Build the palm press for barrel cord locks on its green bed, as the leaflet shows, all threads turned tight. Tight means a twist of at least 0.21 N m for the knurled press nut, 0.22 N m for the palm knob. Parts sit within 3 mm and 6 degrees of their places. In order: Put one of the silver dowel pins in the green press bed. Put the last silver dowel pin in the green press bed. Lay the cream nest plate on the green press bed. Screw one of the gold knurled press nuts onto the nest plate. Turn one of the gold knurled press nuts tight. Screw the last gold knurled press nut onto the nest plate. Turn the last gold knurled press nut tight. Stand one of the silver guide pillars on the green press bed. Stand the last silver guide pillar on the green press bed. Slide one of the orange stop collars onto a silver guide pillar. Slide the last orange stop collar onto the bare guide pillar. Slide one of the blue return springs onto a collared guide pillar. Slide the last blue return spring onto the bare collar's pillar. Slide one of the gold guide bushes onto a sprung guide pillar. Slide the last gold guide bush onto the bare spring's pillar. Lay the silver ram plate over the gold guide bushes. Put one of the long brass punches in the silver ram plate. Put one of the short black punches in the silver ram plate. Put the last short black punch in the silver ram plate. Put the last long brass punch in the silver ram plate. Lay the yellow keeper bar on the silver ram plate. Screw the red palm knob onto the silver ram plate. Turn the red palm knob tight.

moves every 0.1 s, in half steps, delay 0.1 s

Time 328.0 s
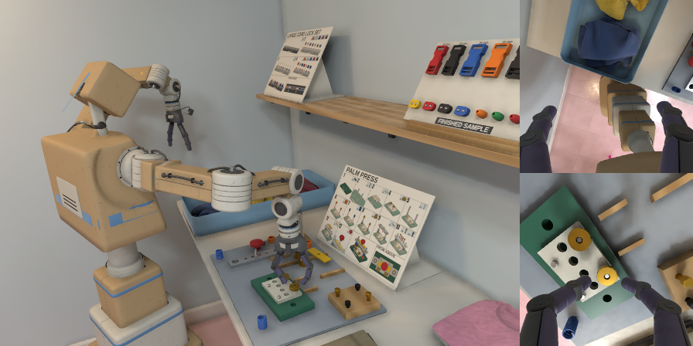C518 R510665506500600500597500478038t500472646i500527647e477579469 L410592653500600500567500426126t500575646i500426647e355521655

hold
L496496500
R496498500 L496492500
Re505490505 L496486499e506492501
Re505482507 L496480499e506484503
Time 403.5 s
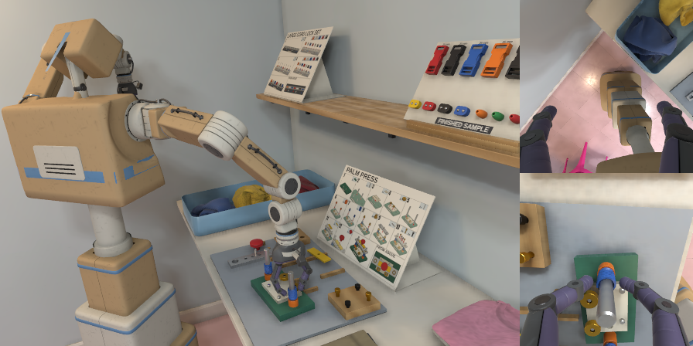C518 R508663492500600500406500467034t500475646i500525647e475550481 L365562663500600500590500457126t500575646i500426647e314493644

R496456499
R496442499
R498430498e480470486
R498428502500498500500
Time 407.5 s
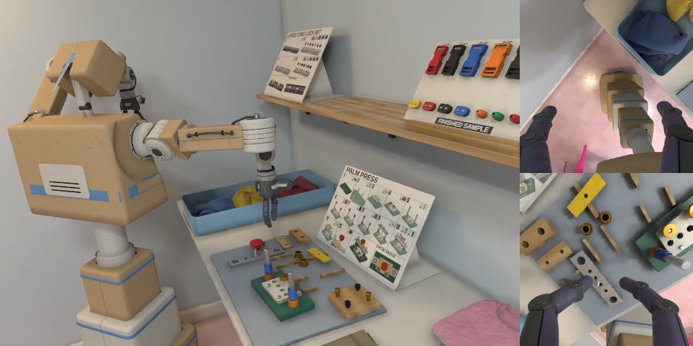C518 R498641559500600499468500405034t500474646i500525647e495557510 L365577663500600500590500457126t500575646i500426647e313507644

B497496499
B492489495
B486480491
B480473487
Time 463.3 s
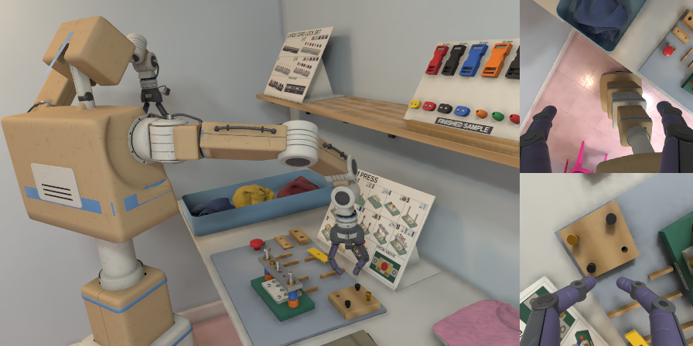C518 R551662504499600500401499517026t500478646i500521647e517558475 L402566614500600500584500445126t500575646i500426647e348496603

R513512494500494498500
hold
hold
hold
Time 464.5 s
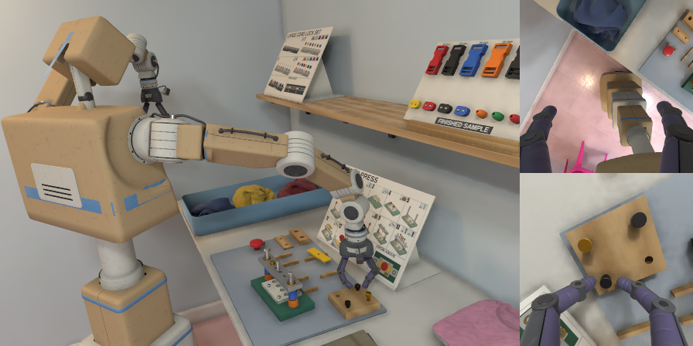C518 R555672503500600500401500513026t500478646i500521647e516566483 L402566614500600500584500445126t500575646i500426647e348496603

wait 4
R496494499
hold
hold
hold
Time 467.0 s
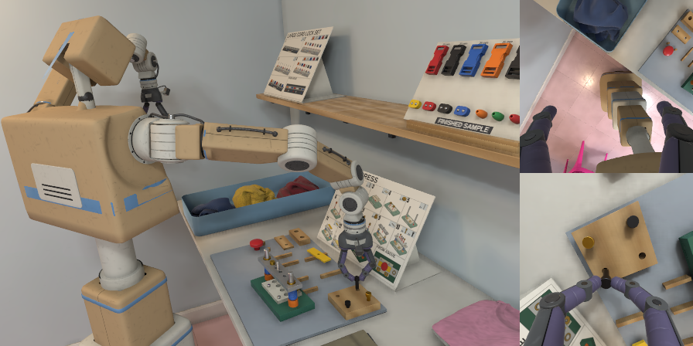C518 R554664503500600500401500512011t500486646i500513646e517561479 L402566614500600500584500445126t500575646i500426647e348496603

R429438511500486502500e500458452
R407442514500486502500e498464452
R399448515498486502500e495474462
R399450517498488502500e495482472
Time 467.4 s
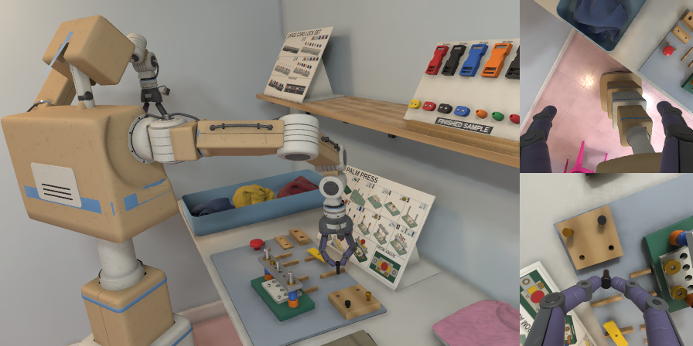C518 R542654505501600501400501503010t500486646i500513646e517552467 L401566614500600500584500445126t500575646i500426647e348496603

R397450517500486502500
R397450517500486502500
R397450517498486502500
R397454517498486502500
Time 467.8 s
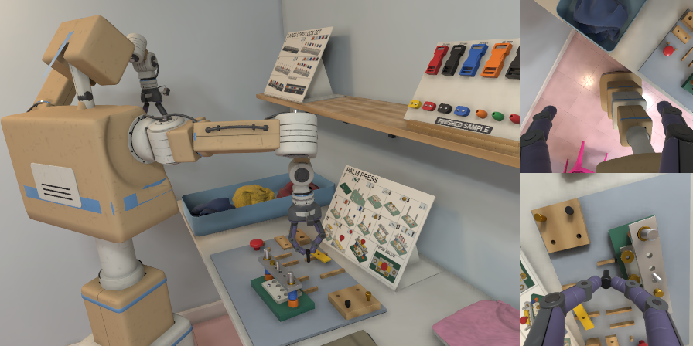C518 R519642509501600501400501492010t500486646i500513646e516549461 L402566614500600500584500445126t500575646i500426647e348496603

R397462517498486502500
R413486515498486502500
R439514510498488502500
R464534504500490502500
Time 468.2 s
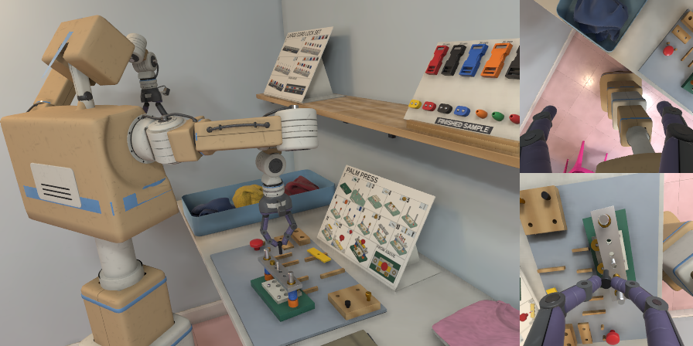C518 R502637512501600500401501483010t500486646i500513646e517547466 L401566614500600500584500445126t500575646i500426647e348496603

R486538500500494502500
R494532499
R496518500
R496510499
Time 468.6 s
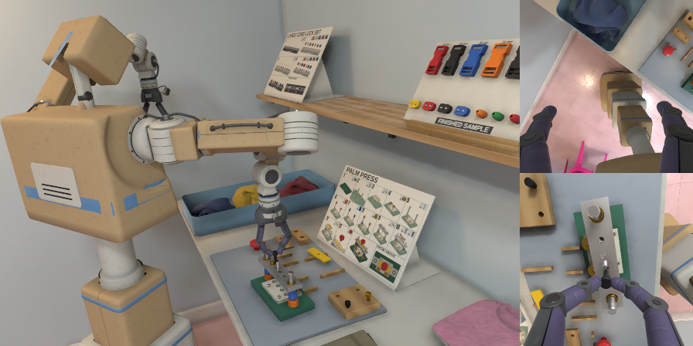C518 R498645513500600500402500478010t500486646i500513646e517550470 L402566614500600500584500445126t500575646i500426647e348496603

hold
hold
hold
R498498500
R498502500
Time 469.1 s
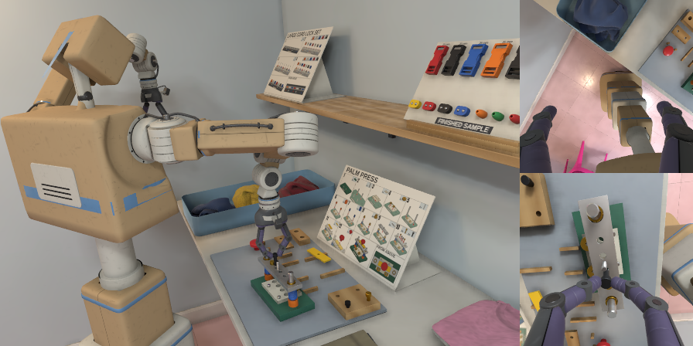C518 R498646513500600500402500478010t500486646i500513646e517551470 L402566614500600500584500445126t500575646i500426647e348496603

R496504500
R496506499
R498504500
R498504500
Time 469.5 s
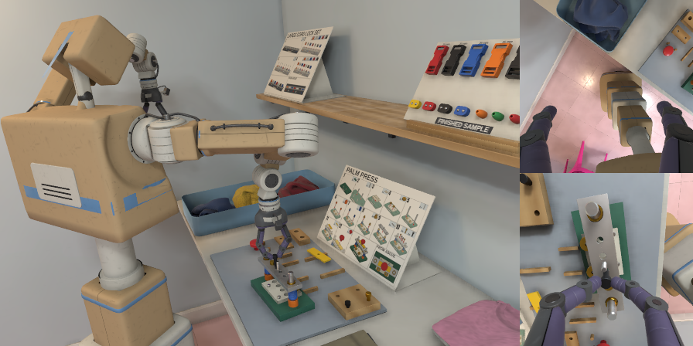C518 R498647513500600500402500478010t500486646i500513646e517552471 L402566614500600500584500445126t500575646i500426647e348496603

R498502500
R498502498
R496504499
R496506499
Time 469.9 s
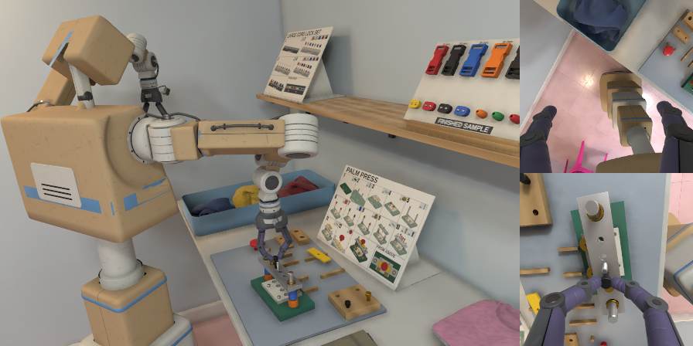C518 R498649513500600500402500479010t500486646i500513646e517552471 L402566614500600500584500445126t500575646i500426647e348496603

R496508500
R498508500e501498510
R498510498
R498508498
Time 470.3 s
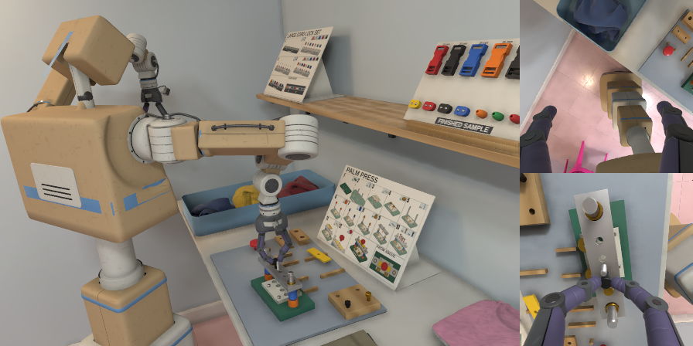C518 R498651513500600500402500478010t500486646i500513646e517553472 L402566614500600500584500445126t500575646i500426647e348496603

R498508498
R498508500
R496508500
R496504500
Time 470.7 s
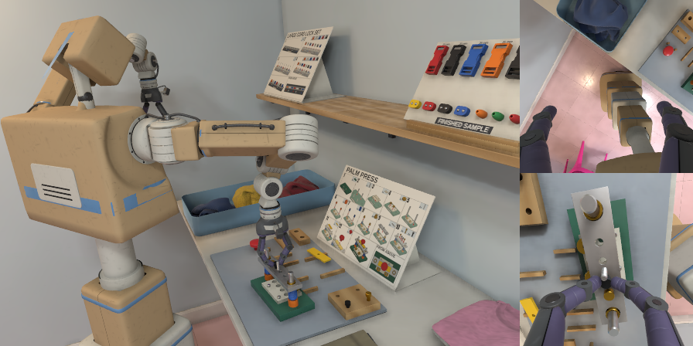C518 R498654513500600500402500479010t500486646i500513646e518554473 L402566614500600500584500445126t500575646i500426647e348496603

R498500498
R498498498
hold
hold
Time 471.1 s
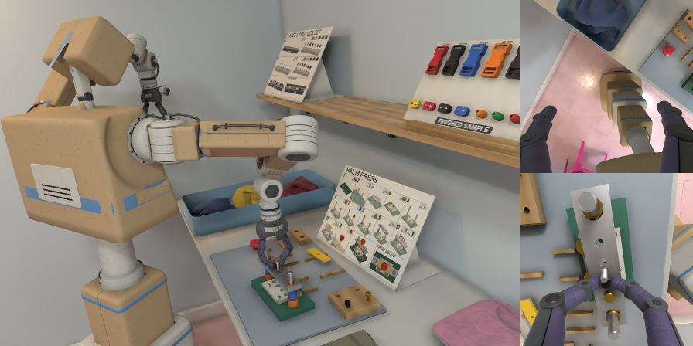C518 R498655513500600500402500478010t500486646i500513646e517554473 L402566614500600500584500445126t500575646i500426647e348496603

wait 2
Rt500506498i500492497
Rt500500499i500499500
Rt500498500i500502500
Rt500496500i500504500
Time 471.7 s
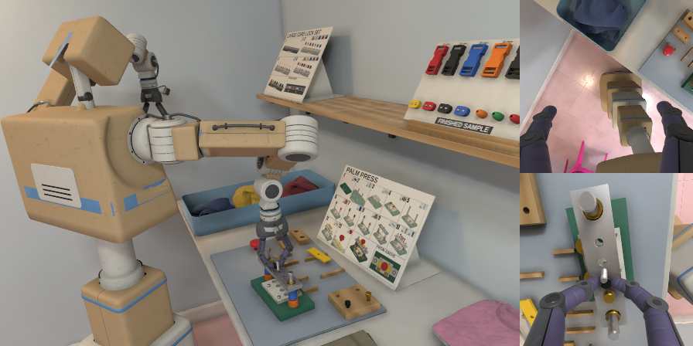C518 R498655513500600500402500479012t500485646i500514647e517554473 L402566614500600500584500445126t500575646i500426647e348496603

Rt500494500i500507500
Rt500494500i500507500
Rt500497500i500504500
hold
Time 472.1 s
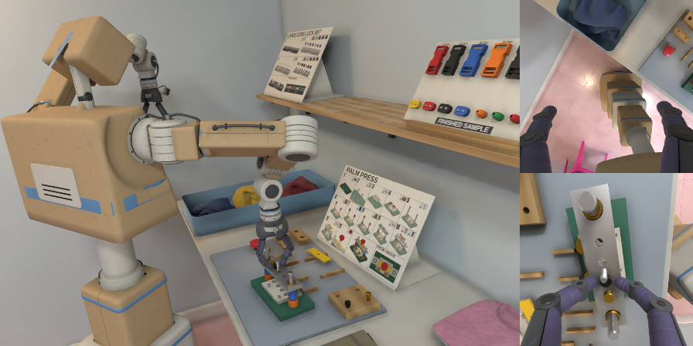C518 R498655513500600500402500479024t500479646i500519647e517554473 L402566614500600500584500445126t500575646i500426647e348496603

R498492500
R498484500
R496470499
R496458499
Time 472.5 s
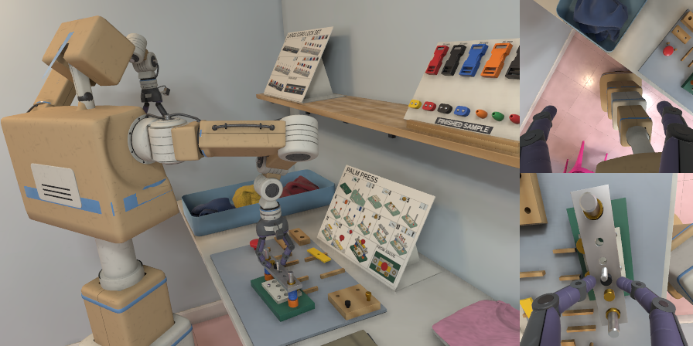C518 R498654513500600500402500479026t500478646i500521647e518554473 L402566614500600500584500445126t500575646i500426647e348496603

R505452493
R519452488
R543462472
R569482455
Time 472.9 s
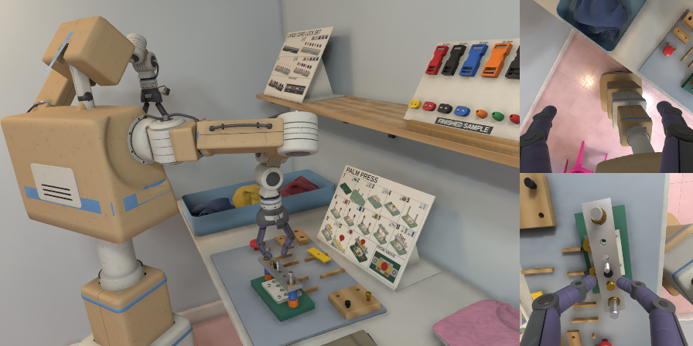C518 R500645512500600500402500479026t500478646i500521647e517550468 L401566614500600500584500445126t500575646i500426647e348496603

R586502445
R591512440
R588524445
R582538447
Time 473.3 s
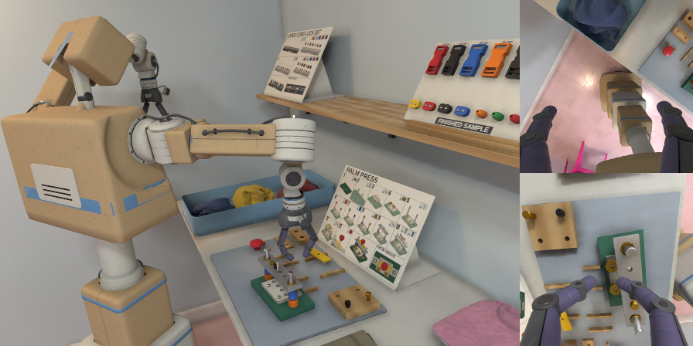C518 R517644501499600500402499479026t500478646i500521647e513551454 L402566614500600500584500445126t500575646i500426647e348496603

R578552450
R576560450
R569558457
R556550463
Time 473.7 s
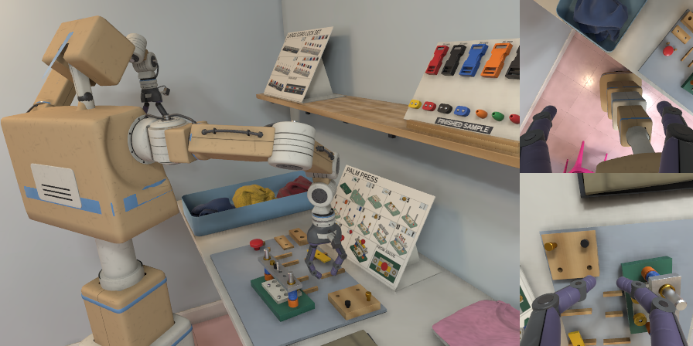C518 R534655491499600500402499479026t500478646i500521647e513553453 L402566614500600500584500445126t500575646i500426647e348496603

R539538473
R524528483
R511518493
hold
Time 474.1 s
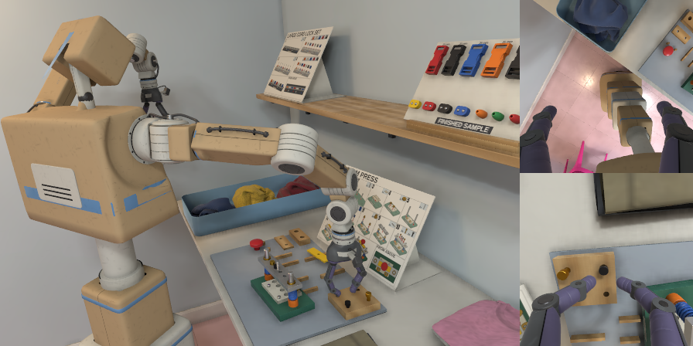C518 R543663485499600500402499479026t500478646i500521647e514556457 L402566614500600500584500445126t500575646i500426647e348496603

hold
hold
R498508500
R498518498
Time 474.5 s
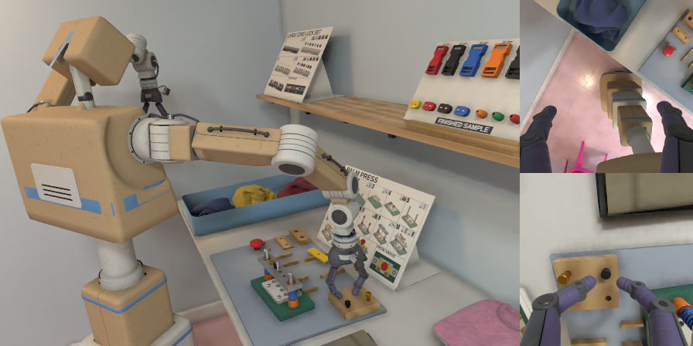C518 R544665485500600500402500478026t500478646i500521647e514556458 L402566614500600500584500445126t500575646i500426647e348496603

R498524498
R496522500
R496516500
R496508499
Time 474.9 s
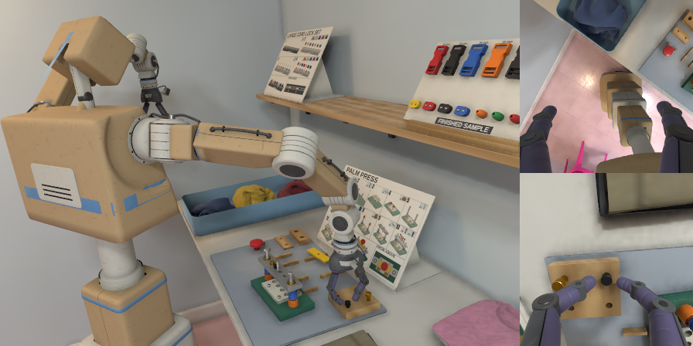C518 R544670485500600500402500479026t500478646i500521647e515559461 L402566614500600500584500445126t500575646i500426647e348496603

R498502498
hold
hold
hold
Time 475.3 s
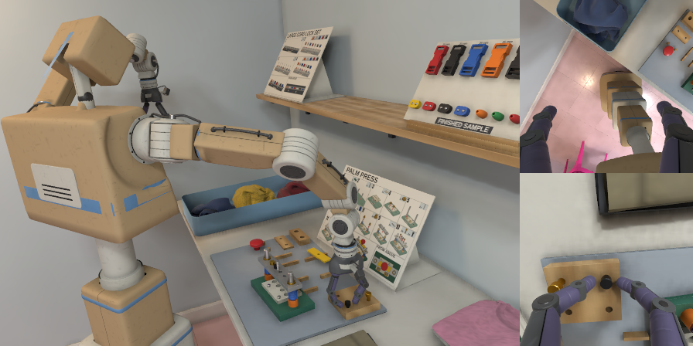C518 R544672485500600500402500479026t500478646i500521647e515560462 L402566614500600500584500445126t500575646i500426647e348496603

Rt500505500i500495500
hold
Rt500505500i500495500
Rt500505500i500495500
Rt500505500i500495500
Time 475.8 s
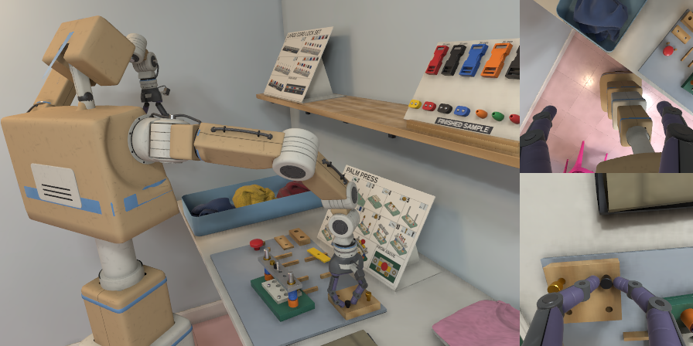C518 R544672485500600500402500479016t500484646i500516647e515560462 L402566614500600500584500445126t500575646i500426647e348496603

Rt500505500i500495500
Rt500502499i500495498
Rt500506497i500489495
Rt500510495i500483492
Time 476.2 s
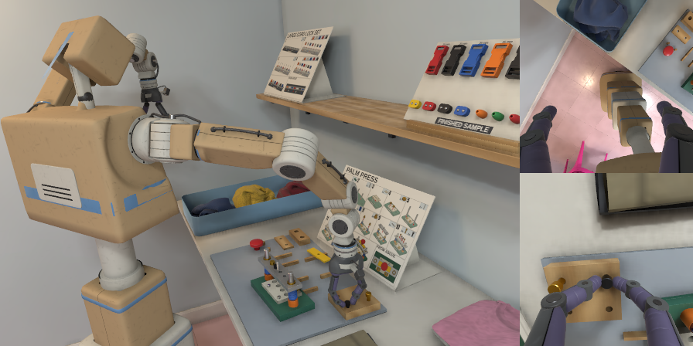C518 R544672485500600500402500479012t500486647i500515647e515560462 L402566614500600500584500445126t500575646i500426647e348496603

Rt500511495
R498492498t500512495i500484493
R496484499
R496474500
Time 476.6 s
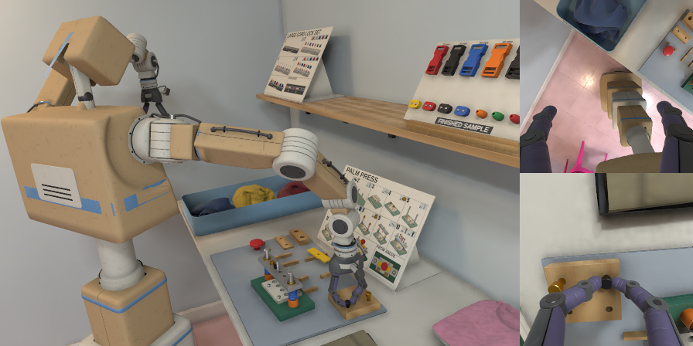C518 R544671485500600500402500478010t500486646i500513646e515560462 L402566614500600500584500445126t500575646i500426647e348496603

R498464500
R494454503
R486446504
R469440514
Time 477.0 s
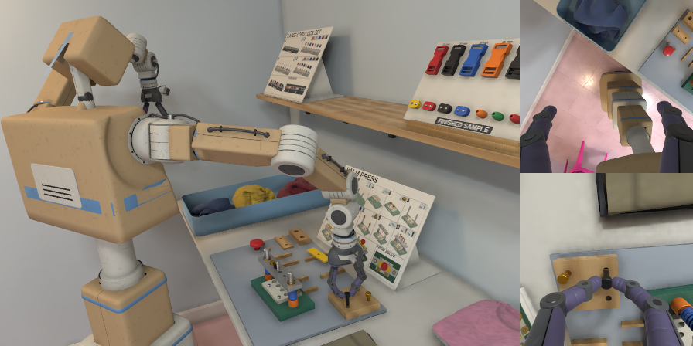C518 R544664485500600500402501479010t500486646i500513646e514557458 L402566614500600500584500445126t500575646i500426647e348496603

R447438525
R430438535
R424442538500498502500
R422446540
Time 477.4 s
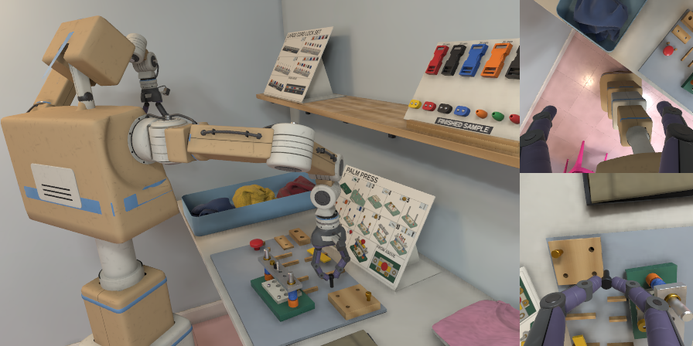C518 R533652491501600500402501478010t500486646i500513646e512553450 L401566614500600500584500445126t500575646i500426647e348496603

R422448540
R418452540
R416458541498498502500
R413462543e519488542
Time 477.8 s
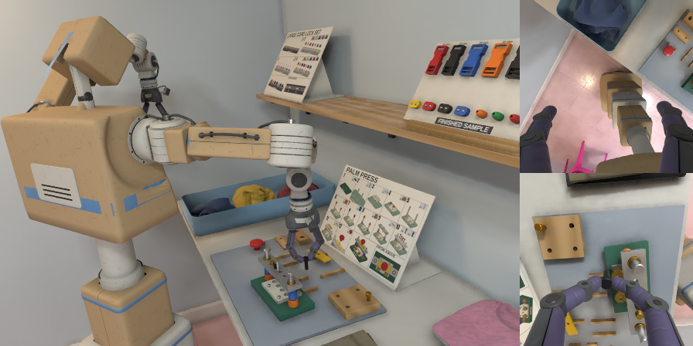C518 R517642499501600500403501478010t500486646i500513646e511551450 L402566614500600500584500445126t500575646i500426647e348496603

R417468543e520486550
R432484533e518490550
R456512520500498502500e512500535
R479532507
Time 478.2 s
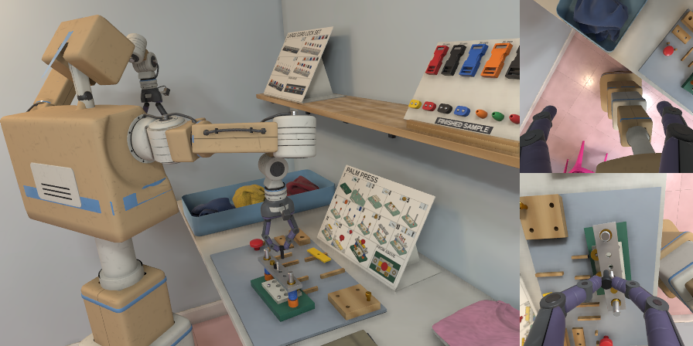C518 R504637506501600500403501477010t500486646i500513646e515549459 L401566614500600500584500445126t500575646i500426647e348496603

R492536501
R496530499
R496520500
R496510500
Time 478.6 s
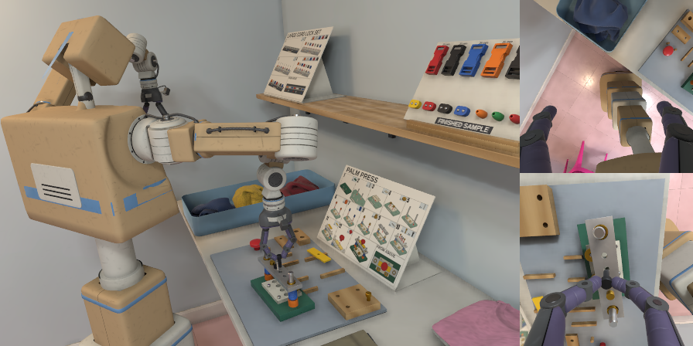C518 R501645507500600500403500476010t500486646i500513646e516551462 L402566614500600500584500445126t500575646i500426647e348496603

hold
hold
hold
R498498500
R498500500
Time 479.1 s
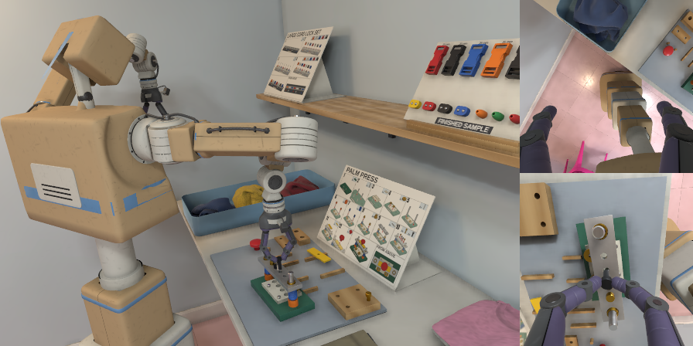C518 R501646507500600500403500476010t500486646i500513646e516552462 L402566614500600500584500445126t500575646i500426647e348496603

R496504500
R496504500
R498504498
R498504498
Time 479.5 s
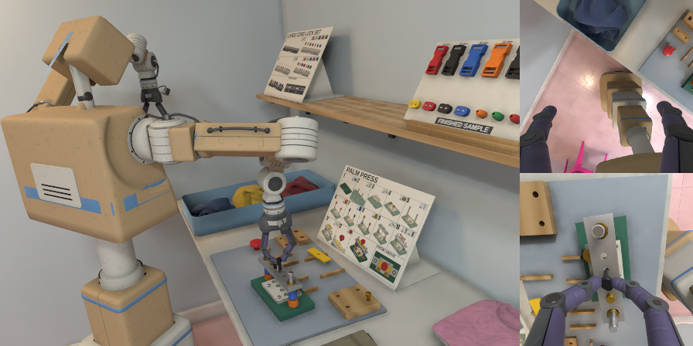C518 R501648507500600500403500476010t500486646i500513646e516552463 L402566614500600500584500445126t500575646i500426647e348496603

R498504498
R498502500
R498504500
R496506500
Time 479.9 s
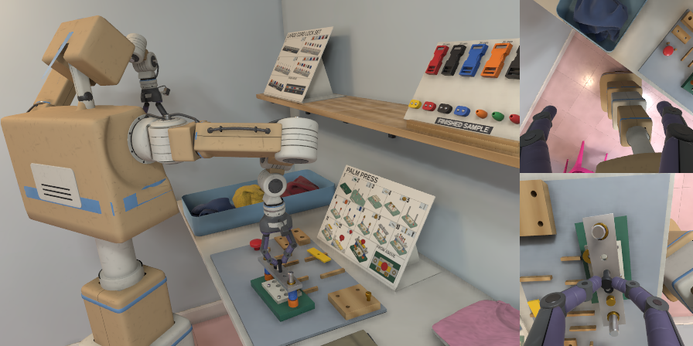C518 R501649507500600500403500476010t500486646i500513646e516553463 L402566614500600500584500445126t500575646i500426647e348496603

R496508499
R496508499
R498508498
R498508500
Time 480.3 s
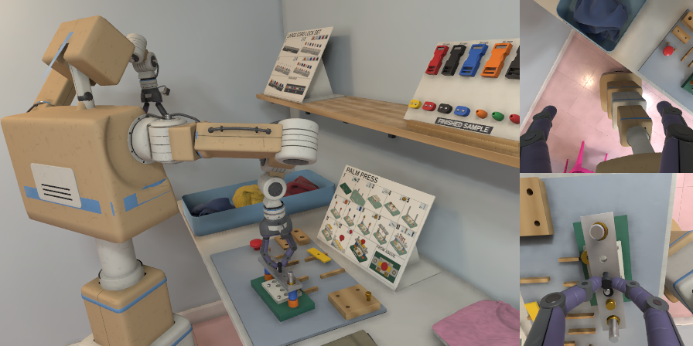C518 R501651507500600500403500476010t500486646i500513646e516554464 L402566614500600500584500445126t500575646i500426647e348496603

R498510500
R498510500
R498506498
R496502499
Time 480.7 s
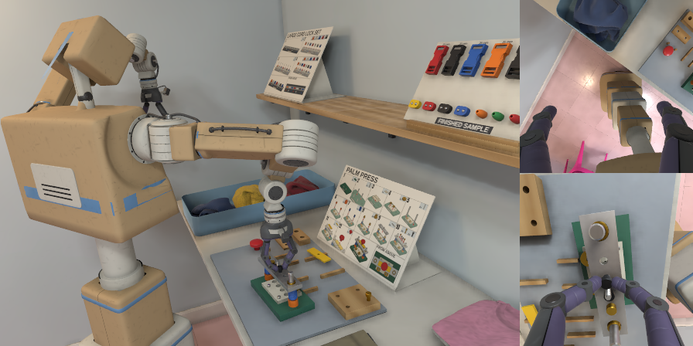C518 R501654507500600500403500476010t500486646i500513646e516555465 L402566614500600500584500445126t500575646i500426647e348496603

R496500499
hold
hold
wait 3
R498498500
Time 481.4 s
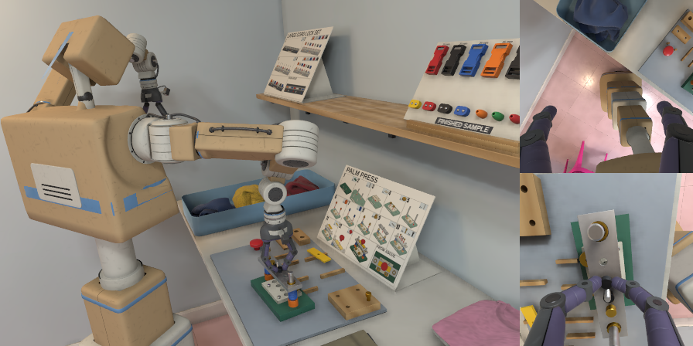C518 R501655507500600500403500476010t500486646i500513646e516555465 L402566614500600500584500445126t500575646i500426647e348496603

hold
hold
hold
R498498498t500506498i500492497
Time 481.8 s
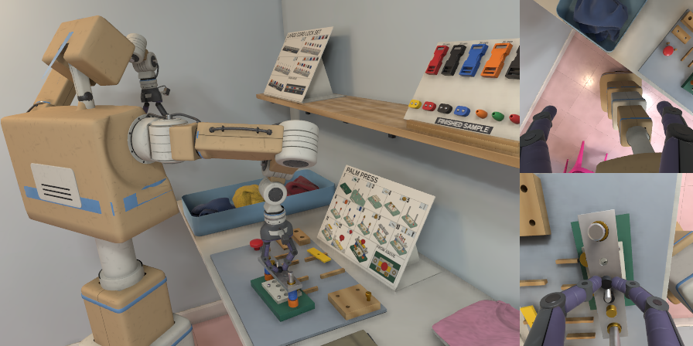C518 R501655507500600500403500476010t500486646i500513646e516555465 L402566614500600500584500445126t500575646i500426647e348496603

Rt500501500i500499500
Rt500498500i500502500
Rt500496500i500504500
Rt500493500i500506500
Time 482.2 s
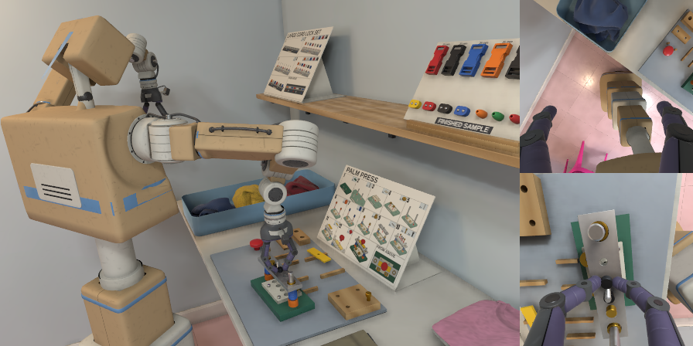C518 R501655507500600500403500476014t500485646i500515647e516555465 L401566614500600500584500445126t500575646i500426647e348496603

Rt500493500i500507500
Rt500493500i500507500
Rt500495500i500506500
R498492500t500498500
